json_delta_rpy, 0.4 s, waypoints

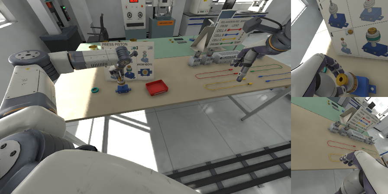R 593 -196 1138, 0 0 -100, 100 0 0, 96, tips 15 -12 123, 21 106 124, 4 106 125, -13 107 122, -28 104 102. L 568 401 945, 0 -2 -100, -34 -94 2, 24, tips 15 -27 124, 23 -66 125, 6 -65 124, -10 -43 56, -22 -42 51. Head 22 49. Camera 122 29 1372, 61 25 -75, 37 -93 0

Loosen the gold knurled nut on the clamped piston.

{"right": {"position": {"x": 0.5, "y": 0.5, "z": -0.6}, "rotation": {"roll": 0.0, "pitch": 0.0, "yaw": -0.1}}, "left": {"position": {"x": -0.1, "y": 0.0, "z": 0.0}, "rotation": {"roll": 0.9, "pitch": 0.2, "yaw": 54.1}, "grip": 0.09, "thumb": {"thumb_x": 3.9, "thumb_y": -12.2, "thumb_z": -3.0}, "index": {"index_x": -1.0, "index_y": 6.0, "index_z": -2.0}, "middle": {"middle_x": 0.0, "middle_y": 2.9, "middle_z": -0.9}, "ring": {"ring_x": 0.5, "ring_y": 1.1, "ring_z": 1.0}, "little": {"little_x": 0.4, "little_y": -0.1, "little_z": 0.2}}}
